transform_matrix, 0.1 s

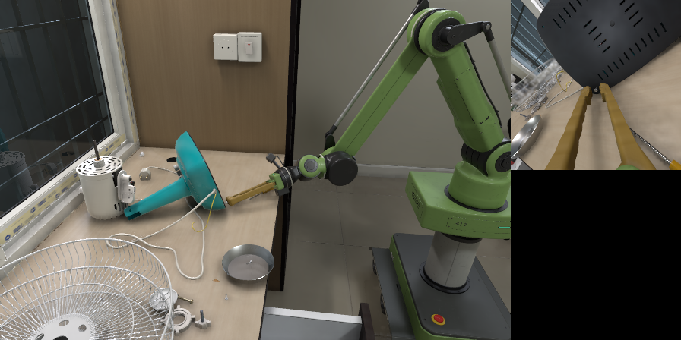R 355 -835 29, 46 -85 -24, -85 -34 -41, 16. Camera 1252 -644 606, -88 -12 -46, -13 99 0
matrix: -0.263 -0.847 0.462 0.355 -0.393 -0.343 -0.853 -0.835 0.881 -0.406 -0.243 0.029; gripper: 0.016

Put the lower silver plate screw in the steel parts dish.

matrix: -0.251 -0.847 0.469 0.355 -0.419 -0.342 -0.841 -0.836 0.873 -0.407 -0.269 0.028
